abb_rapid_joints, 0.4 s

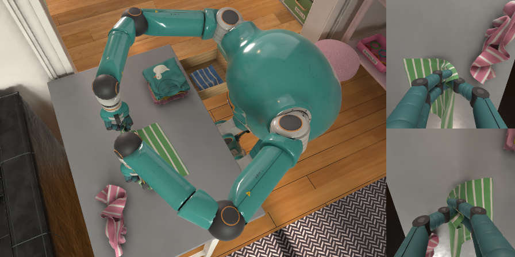R joints 127 46 -75 84 -82 94 63, 567 -43 818, 1 0 -100, -100 -7 -1, 0, tips 0 3 141, 12 1 147, -12 7 148. L joints 118 64 -67 97 97 -97 -114, 548 156 817, 0 -1 -100, 100 8 0, 0, tips 0 3 146, 12 -5 147, -12 -4 148. Torso joints 274. Base. Camera 522 530 1740, -18 -46 -87, -94 34 2
T_ROB_R: MoveAbsJ [127.3,46.1,-75.2,83.9,-82.4,93.9,62.7], vmax, fine, tool0;
T_ROB_R: g_MoveTo 0.0;
T_ROB_R: Set_thumb [0.0,2.9,141.5];
T_ROB_R: Set_index [11.5,1.2,146.9];
T_ROB_R: Set_middle [-11.5,6.5,148.4];
T_ROB_L: MoveAbsJ [118.3,63.6,-67.0,97.4,96.8,-97.1,-114.1], vmax, fine, tool0;
T_ROB_L: g_MoveTo 0.0;
T_ROB_L: Set_thumb [0.0,2.7,145.6];
T_ROB_L: Set_index [11.5,-5.1,146.5];
T_ROB_L: Set_middle [-11.5,-3.8,147.8];
Set_torso [273.9];
Set_base [0.0,0.0,0.0];

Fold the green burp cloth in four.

T_ROB_R: Set_thumb [0.0,20.1,130.4];
T_ROB_R: Set_index [11.5,-18.7,135.5];
T_ROB_R: Set_middle [-11.5,-16.5,135.7];
T_ROB_L: Set_thumb [0.0,-23.1,128.7];
T_ROB_L: Set_index [11.5,14.6,136.3];
T_ROB_L: Set_middle [-11.5,18.5,135.1];
Set_base [0.1,0.0,0.0];
